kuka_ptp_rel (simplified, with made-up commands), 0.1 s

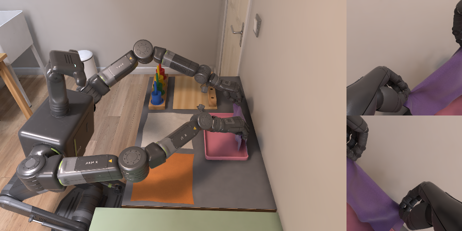R joints 105 -8 -85 41 43 -41 50, 788 130 119, 45 15 -88, 84 28 47, 0, tips 16 46 121, 20 61 126, 4 56 125, -13 52 121, -28 54 109. L joints 135 36 -146 66 117 -9 13, 784 330 125, 42 -6 -90, -89 14 -43, 0, tips 16 -52 120, 22 -57 126, 4 -53 124, -13 -51 121, -28 -52 110. Torso joints 135. Base. Camera 627 -631 891, -12 73 -67, 99 14 -4

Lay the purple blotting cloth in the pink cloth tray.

R: PTP_REL {A1 -0.26, A2 0.72, A3 -0.18, A4 2.18, A5 -0.27, A6 -1.58, A7 1.14}
L: PTP_REL {A1 1.00, A2 0.96, A3 -0.91, A4 2.79, A5 -9.19, A6 0.69, A7 9.06}
SET_torso({t1 1.7})
